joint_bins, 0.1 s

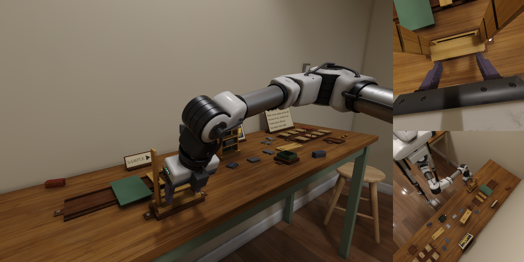R joints 26 104 -91 119 -106 85 95, 699 233 881, 47 -2 -88, -2 -100 1, 70. Torso joints 553. Base. Camera 324 429 1142, 82 -52 -25, -55 -84 -4

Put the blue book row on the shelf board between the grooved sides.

128 128 128 126 128 127 126 162 128 128 128 128
